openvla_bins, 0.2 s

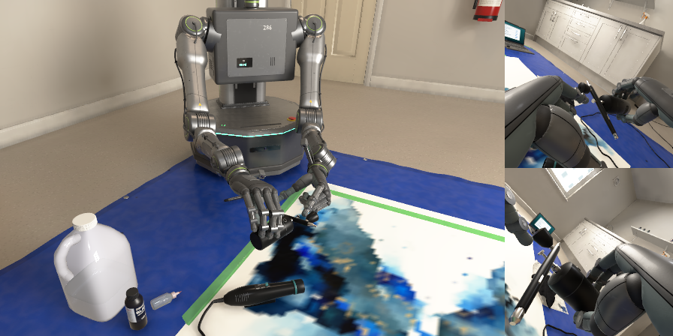R 36 156 824, 15 96 -25, 50 -29 -81, 40, tips 18 26 148, 25 83 149, 5 84 149, -14 81 145, -33 81 130. L 111 106 959, -76 58 -29, -50 -22 84, 79, tips 18 13 147, 25 -124 148, 7 -44 82, -11 -41 75, -24 -42 70. Camera 790, 1 -89 -46

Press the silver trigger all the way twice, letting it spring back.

128 128 128 128 128 128 56 128 128 128 128 128 128 128 128 128 128 128 128 128 128 128 124 129 125 128 128 128 177 128 128 128 128 128 128 128 128 128 128 128 128 128 128 128
